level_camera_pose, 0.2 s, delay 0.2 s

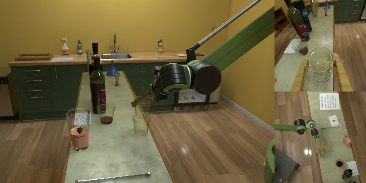R 30 363 879, -34 62 70, 90 0 44, 69. Camera 515, 0 34 94, 100 -1 0
R507591470466562570590500544069

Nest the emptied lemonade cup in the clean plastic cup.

R507600469467566568590500544067
